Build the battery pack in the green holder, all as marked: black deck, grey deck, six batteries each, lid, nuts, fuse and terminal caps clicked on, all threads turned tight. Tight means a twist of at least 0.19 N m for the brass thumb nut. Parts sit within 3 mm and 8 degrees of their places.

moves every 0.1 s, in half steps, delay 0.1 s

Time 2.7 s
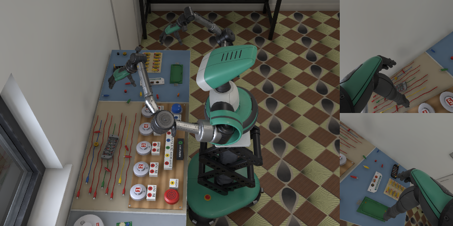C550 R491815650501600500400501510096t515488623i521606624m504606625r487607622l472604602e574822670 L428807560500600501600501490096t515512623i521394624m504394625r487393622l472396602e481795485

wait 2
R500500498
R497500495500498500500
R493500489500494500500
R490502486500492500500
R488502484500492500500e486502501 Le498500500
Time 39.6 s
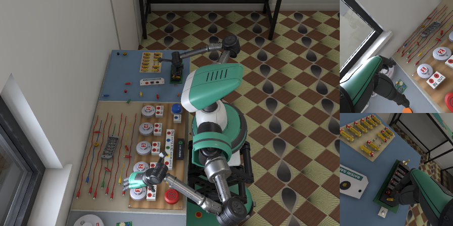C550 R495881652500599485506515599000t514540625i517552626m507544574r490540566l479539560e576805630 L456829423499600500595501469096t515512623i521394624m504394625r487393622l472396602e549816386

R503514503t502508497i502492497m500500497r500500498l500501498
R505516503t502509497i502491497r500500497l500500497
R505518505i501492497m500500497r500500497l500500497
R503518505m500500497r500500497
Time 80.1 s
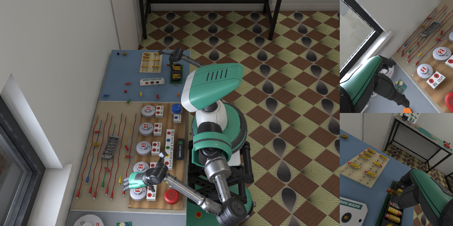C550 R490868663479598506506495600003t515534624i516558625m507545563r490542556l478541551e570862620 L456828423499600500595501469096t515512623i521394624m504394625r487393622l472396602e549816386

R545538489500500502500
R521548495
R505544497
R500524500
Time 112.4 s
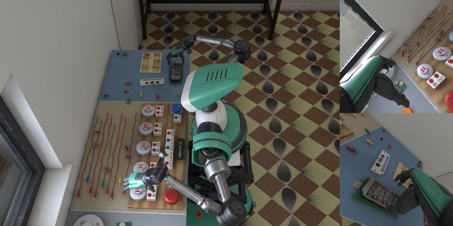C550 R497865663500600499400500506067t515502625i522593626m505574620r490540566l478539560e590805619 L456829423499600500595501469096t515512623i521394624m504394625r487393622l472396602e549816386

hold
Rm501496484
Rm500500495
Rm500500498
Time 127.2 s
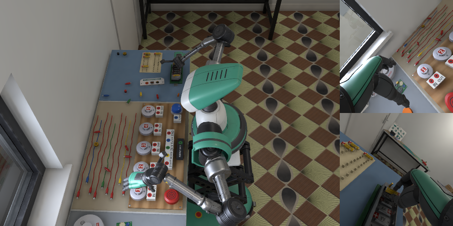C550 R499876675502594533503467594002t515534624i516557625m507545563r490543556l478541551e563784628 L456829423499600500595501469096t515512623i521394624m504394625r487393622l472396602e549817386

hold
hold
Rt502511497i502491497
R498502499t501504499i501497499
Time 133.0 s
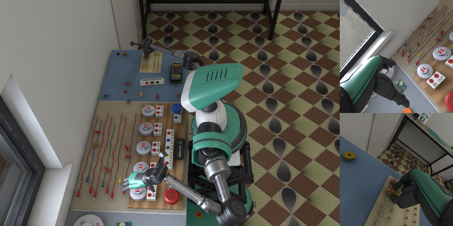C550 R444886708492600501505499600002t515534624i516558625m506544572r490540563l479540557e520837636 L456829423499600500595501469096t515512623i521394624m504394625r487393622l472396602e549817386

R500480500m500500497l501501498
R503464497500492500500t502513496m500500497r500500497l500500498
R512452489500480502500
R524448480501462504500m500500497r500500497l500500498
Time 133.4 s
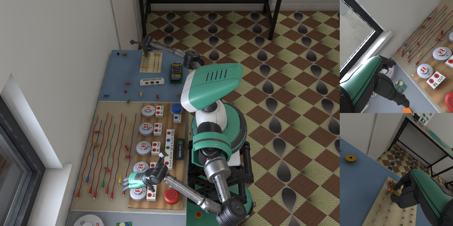C550 R444881708492600501501499600002t515534624i516558625m507544568r490540560l479540555e521836637 L456829423499600500595501469096t515512623i521394624m504394625r487393622l472396602e549817386

R532448470501442504500
R535452459501428504500e596342508
R536458452499426504500m500500497r500501498l500501498
R543466457497428505500
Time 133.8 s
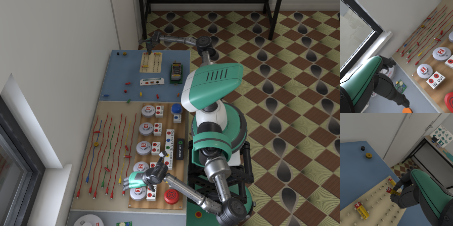C550 R451872700490599498460498592002t515534624i516558625m507544566r490540558l479540553e539814641 L456829423499600500595501469096t515512623i521394624m504394625r487393622l472396602e549817386

R544474461499428504500
R545484464499428504500m500501499r499501499l500501499
R545494464497428503500
R542498461497426503500
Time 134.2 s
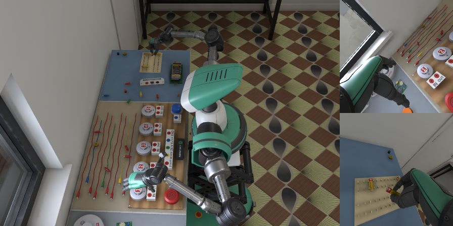C550 R460868691491599491420498560002t515534624i516558625m507545563r490541556l478542551e552800638 L456829423499600500595501469096t515512623i521394624m504394625r487393622l472396602e549817386

R540498460497424503500r500502499
R539498458497424503500
R539500458496426501500
R539502458494426501500
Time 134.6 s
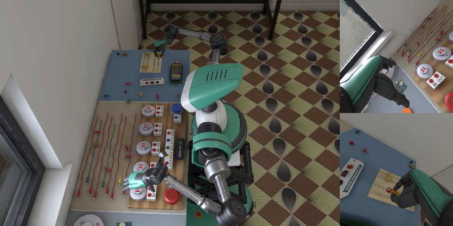C550 R469868683495599485401497512002t515534624i516558625m507545563r490543556l478542551e559807638 L456829423499600500595501469096t515512623i521394624m504394625r487393622l472396602e549817386

R539502458494426499500
R541500457496426499500
R541500457496426499500
R541500457496426499500
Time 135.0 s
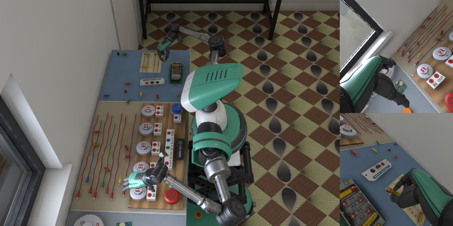C550 R478868674504598482408497460002t515534624i516558625m507545563r490543555l478542551e557811639 L456829423499600500595501469096t515512623i521394624m504394625r487393622l472396602e549817386

R539502458495426497500
R538502460495426497500
R536500460495430495500
R534500463497436495500
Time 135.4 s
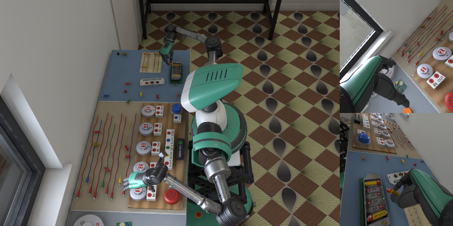C550 R487868666514598484440495420002t515534624i516558625m507545563r490543555l478542551e552813640 L456829423499600500595501469096t515512623i521394624m504394625r487393622l472396602e549817386

R533500465497442497500
R527502469497448497500
R524502474497454497500
R520512479499462496500
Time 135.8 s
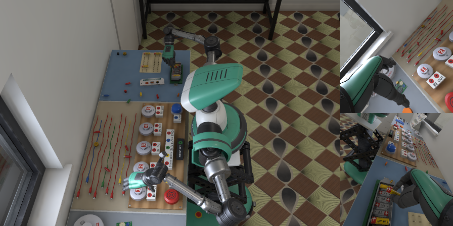C550 R493868659522597490476495403002t515534624i516558625m507545563r490543555l478542551e550814640 L456829423499600500595501469096t515512623i521394624m504394625r487393622l472396602e549817386

R515528484500472498500
R510530491500482498500
R505516497
hold
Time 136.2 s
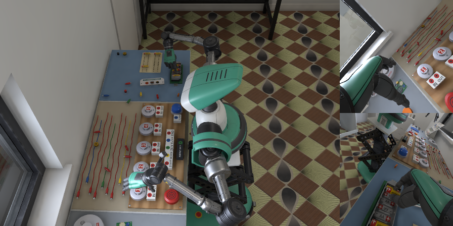C550 R497873657525597493494495400002t515534624i516558625m507545563r490543555l478542551e550814640 L456829423499600500595501469096t515512623i521394624m504394625r487393622l472396602e549817386

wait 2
R500508500500504500500
R501518498502506500500
R501520498502506500500
R502516500
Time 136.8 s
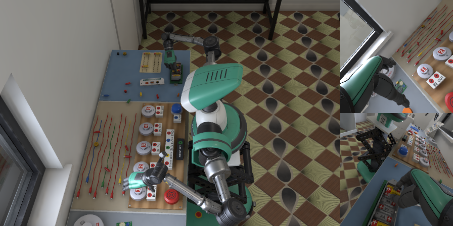C550 R497875656525597493492495400002t515534624i516558625m507545563r490543555l478542551e550814640 L456829423499600500595501469096t515512623i521394624m504394625r487393622l472396602e549817386

R500510500
hold
hold
hold
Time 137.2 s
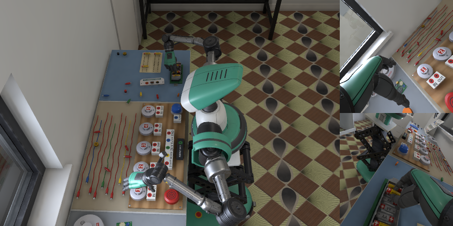C550 R497877656525597493491495401002t515534624i516558625m507545563r490543555l478542551e550814640 L456829423499600500595501469096t515512623i521394624m504394625r487393622l472396602e549817386

Rt501507498i501494498
R501500498t499500500i500499500
Rt500499500i500501500
R500498498t500498500i500502500
R500490500t501498500i500502500
R500484500501500504500t500498500i499502500
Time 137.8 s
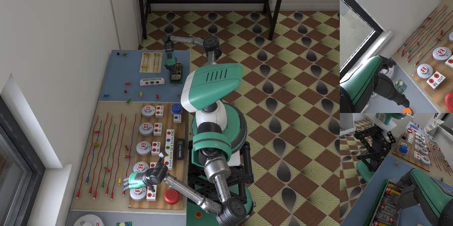C550 R497877656525597493491495401005t515532624i516560625m507545563r490543555l478542551e550814640 L456829423499600500595501469096t515512623i521394624m504394625r487393622l472396602e549817386

R504482499508496525500i499503500m500498503r500498504l500499503
R508484498513492544500t500499500m500498505
R510488498511494536500t500499500i500502500m500499508r500498507l501498506
Rr500500504l500499504
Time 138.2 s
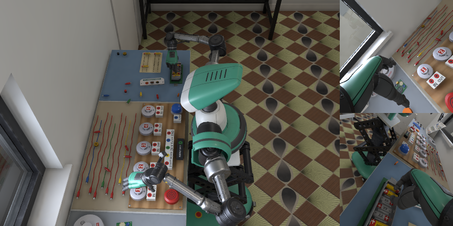C550 R497874656505600499495500400008t515531624i515563625m507543567r490541559l478541553e558810638 L456829423499600500595501469096t515512623i521394624m504394625r487393622l472396602e549817386

Rm499500504r500500503l500500503
Rm499500502r500500502l500500502
Rm500500502r500500502
Rm500500502r500500502
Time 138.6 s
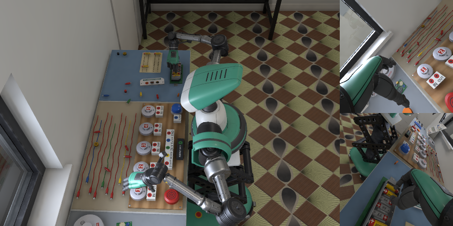C550 R497874656502600500495500400008t515530624i515564625m506543572r490541563l478540557e561809637 L456829423499600500595501469096t515512623i521394624m504394625r487393622l472396602e549817386

R499488504500506500500r500500502l501500501
R495472512500518500500
R487466524500538500500m500501501r500499501
R480476538500556498500l500499501
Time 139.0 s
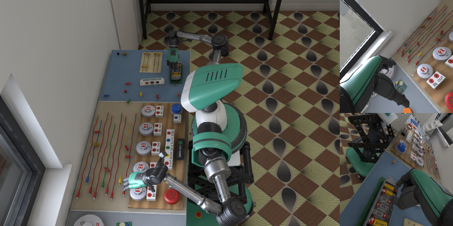C550 R496870657502600500486500401008t515530624i515564625m506543574r490541565l479540559e561809637 L456829423499600500595501469096t515512623i521394624m504394625r487393622l472396602e549817386

R476490545500568498500
R474498547500572498500
R475498549500572498500
R476498547500572500500
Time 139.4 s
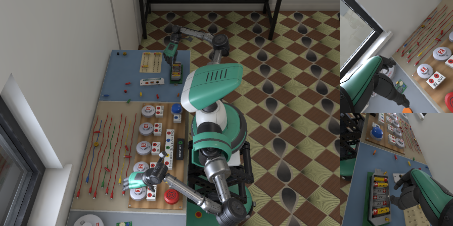C550 R491868666504600498441501419009t515530624i515564625m506544574r490540566l478539559e563808637 L456829423499600500595501469096t515512623i521394624m504394625r487393622l472396602e549817386

R476500547500572500500
R476500547500572500500
R474500547500572500500
R472498548500572500500
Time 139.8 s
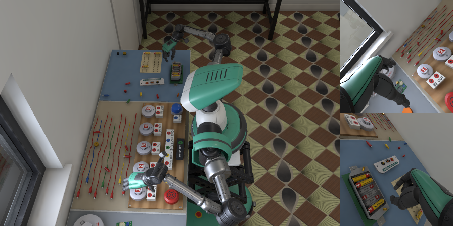C550 R486868676504600496409502459009t515530624i515564625m506544574r490540566l478539560e564807636 L456829423499600500595501469096t515512623i521394624m504394625r487393622l472396602e549817386

R472498548500572500500
R474498547500572500500
R474500547500572500500
R472500546500572502500
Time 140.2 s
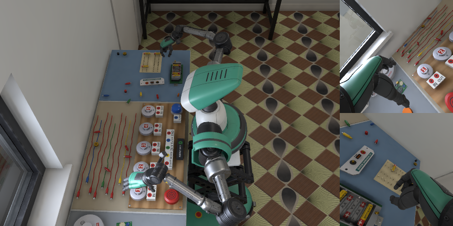C550 R480868686502600494401502510009t515530624i515564625m506544574r490540566l478539560e565803635 L456829423499600500595501469096t515512623i521394624m504394625r487393622l472396602e549817386

R472500546500572502500
R472502546500572502500
R472506546500572502500
R472512546500572502500
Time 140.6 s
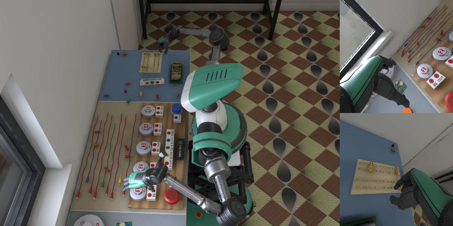C550 R474868696498600493419502558009t515530624i515564625m506544574r490540566l478539560e559797635 L456829423499600500595501469096t515512623i521394624m504394625r487393622l472396602e549817386

R472520546502572501500e416462500
R472528546502572501500e405474500
R472536546500572502500e404498503
R472538546500572502500
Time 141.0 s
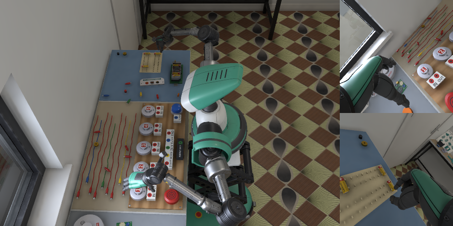C550 R469873706494600496459501591009t515530624i515564625m506544574r490540566l478539560e543790635 L456829423499600500595501469096t515512623i521394624m504394625r487393622l472396602e549817386

R475536543500566502500
R480530538502554501500
R490522525502536501500
R497510511502518500500
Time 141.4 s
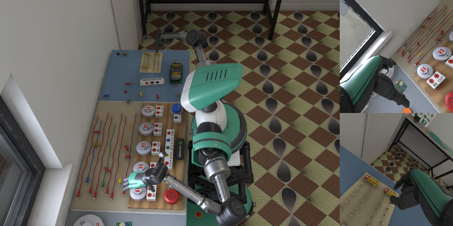C550 R464880715492600500501500600009t515530624i515564625m506544574r490540566l478539560e527797637 L456829423499600500595501470096t515512623i521394624m504394625r487393622l472396602e549817386

hold
hold
hold
R502514500
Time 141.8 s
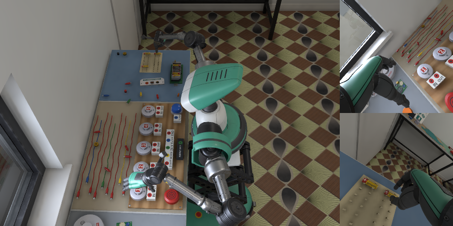C550 R464880715492600501506500600009t515530624i515564625m506544574r490540566l478539560e524799637 L456829423499600500595501469096t515512623i521394624m504394625r487393622l472396602e549817386

R504528501
R506534501
R504528501
R500516500
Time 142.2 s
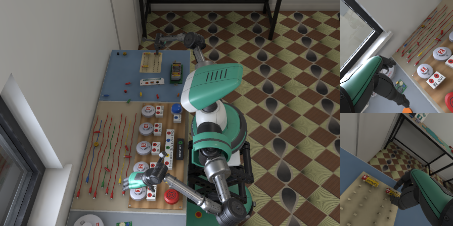C550 R464886716492600501505500600009t515530624i515564625m506544574r490540566l478539560e524801637 L456829423499600500595501469096t515512623i521394624m504394625r487393622l472396602e549817386

hold
hold
hold
Rt500505500i500495500
hold
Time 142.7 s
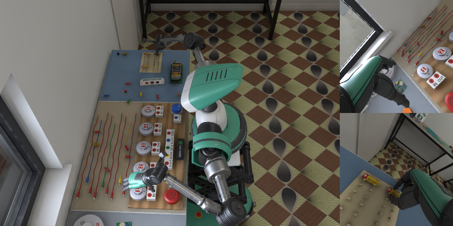C550 R464887716492600501505500600009t515530624i515564625m506544574r490540566l478539560e523802637 L456829423499600500595501469096t515512623i521394624m504394625r487393622l472396602e549817386

R500502498i500494500
Rt500501500i500498500
R500502500498500500500t501505498i501494498m500500499r500500499l500500499
Rt501510497i502488496m500500497r500500497l501500497
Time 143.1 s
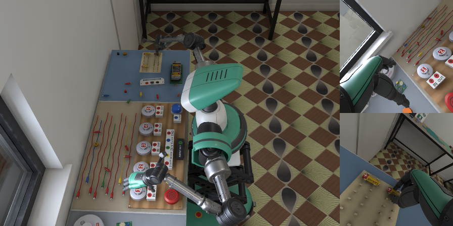C550 R464887715492600501505500600004t515533625i515560626m506544574r490540566l478539559e523802637 L456829423499600500595501469096t515512623i521394624m504394625r487393622l472396602e549817386

Rt501514495i502486494
Ri502487495m500500497r500500497l501501497
R502494500t501514495m500500497r500500497l501501497
R502478500m500500497
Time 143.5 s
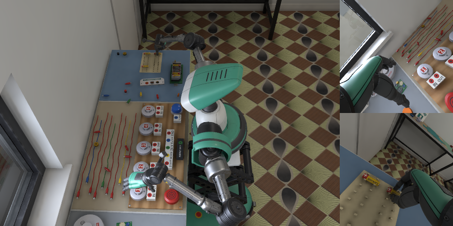C550 R464887715492600500505500600002t515534624i516558625m506544571r490540562l479539556e523803637 L456829423499600500595501469096t515512623i521394624m504394625r487393622l472396602e549817386

R504460491m500500497r500500497l500500498e511466493
R513444476500500502500t502514496m500500497r500500497l500500498e521442487
R530432456503500503500e539412474
R551432432503500505500m500500497r500501498l500501498e551388455
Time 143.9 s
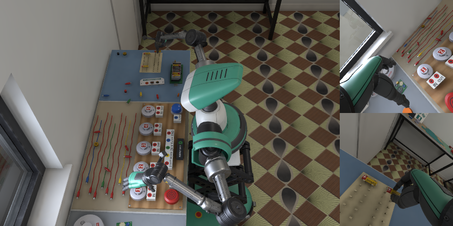C550 R466878712491600500506500600002t515534624i516558625m507544567r490540559l479540553e526796636 L456829423499600500595501470096t515512623i521394624m504394625r487393622l472396602e549816386

R570442413504500507500
R583466400504502509500e571402437
R588486394502502510500m500500497r499501499l500501499e599440451
R586496395502502508500e627474463
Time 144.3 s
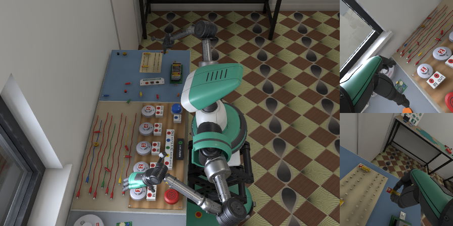C550 R481868694485599504506496600002t515534624i516558625m507544565r490541558l479541552e538773625 L456829423499600500595501470096t515512623i521394624m504394625r487393622l472396602e549816386

R577500403502500508500e633502470
R568502414502500508500m500501499r500501499e623518472
R550512432501500506500e592526480
R530530456e548524495
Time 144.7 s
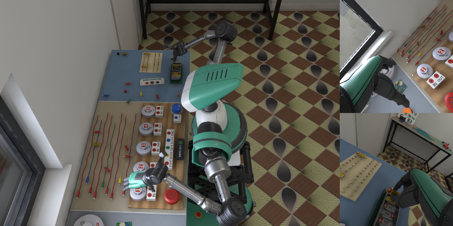C550 R496868675478597507507495600002t515534624i516558625m507545562r490542556l478542551e564772618 L456828423499600500595501469096t515512623i521394624m504394625r487393622l472396602e549816386

R515534478e515516504
R504520493e501506506
Re500500502
hold
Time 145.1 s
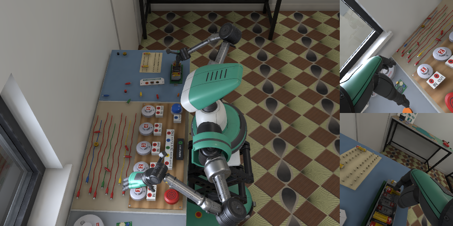C550 R499873671478597507507495600002t515534624i516558625m507545562r490542556l478542551e571775618 L456828423499600500595501469096t515512623i521394624m504394625r487393622l472396602e549817386

hold
R498508499500502500500
R496518499498504500500
R496522501498504500500
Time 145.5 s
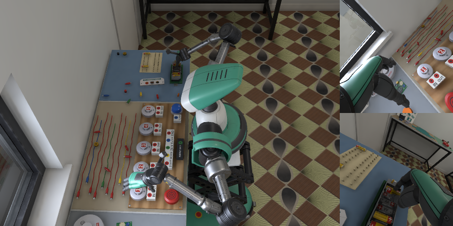C550 R499874670478597507508495600002t515534624i516558625m507545562r490542556l478542551e570776618 L456829423499600500595501469096t515512623i521394624m504394625r487393622l472396602e549817386

R499518502
R500512500
hold
hold
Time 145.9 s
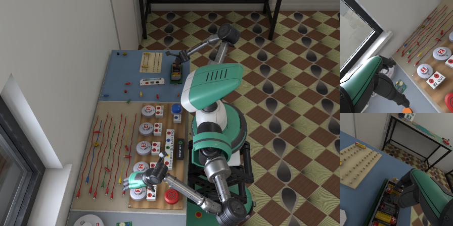C550 R498878671478597506509496599002t515534624i516558625m507545562r490542556l478542551e569778621 L456829423499600500595501469096t515512623i521394624m504394625r487393622l472396602e549817386

hold
R498500500t501507498i501494498
Rt500501500i500499500
Rt500499500i500501500
R500496500t500498500i500501500
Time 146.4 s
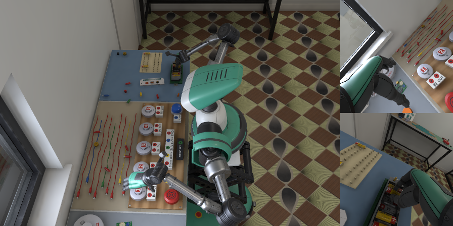C550 R498878671478597506509496599004t515534624i516559625m507545562r490542556l478542551e569778621 L456829423499600500595501469096t515512623i521394624m504394625r487393622l472396602e549817386

R500490500t500498500i500502500
R500486500499500496500t500498500
R497482505494498475500i499503500m500500502r500499502l500499501
R494482508487494456500t500498500m500497504r500497503l501497503
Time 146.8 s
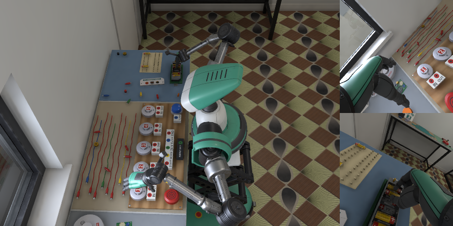C550 R498876671480598506509496599007t515531624i516561625m507545562r490542556l478542551e569777621 L456829423499600500595501469096t515512623i521394624m504394625r487393622l472396602e549817386

R492490502488494466500m500499505r500499506l500498505
Ri500501500m500499507r500499504l500499503
R500498500500500498500i500501500m499500506r500500503l500500502
R502498500m499501504r500500502l501500502
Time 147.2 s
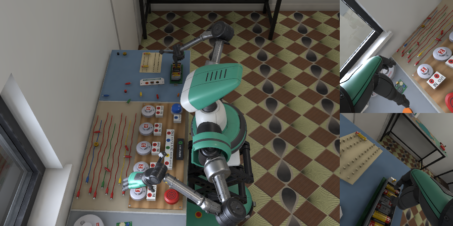C550 R498874671500600499506501600009t514530624i515563625m507544569r490540562l478539555e561774622 L456829423499600500595501469096t515512623i521394624m504394625r487393622l472396602e549817386

Rm500500502r500500502
R498498499m500500502r500500502
R486480501m500500502r500500502l500500502
R469462508m500500502r500500502
